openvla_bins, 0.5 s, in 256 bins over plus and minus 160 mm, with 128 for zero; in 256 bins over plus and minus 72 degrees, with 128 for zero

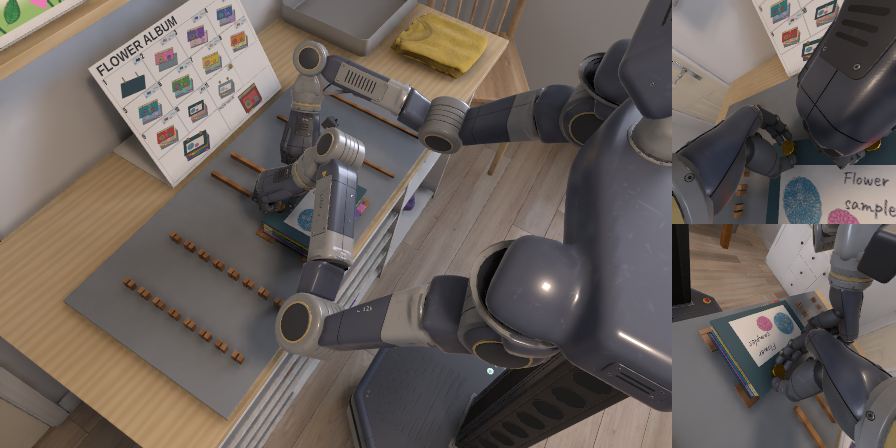R -63 -116 1108, -8 56 82, -11 82 -57, 18, tips 15 29 124, 24 64 125, 6 61 125, -10 40 65, -21 39 59. L -119 -39 1053, -7 56 83, 99 16 -2, 21, tips 15 -28 124, 24 -65 125, 6 -63 125, -10 -40 66, -21 -39 59. Base. Camera 941, 7 -56 -83

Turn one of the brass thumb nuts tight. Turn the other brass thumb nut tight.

129 127 129 123 166 184 6 128 131 127 128 125 128 128 126 127 127 128 125 129 129 126 128 128 128 122 166 183 9 129 122 126 128 132 127 129 132 127 128 128 124 129 127 125 128 128 128
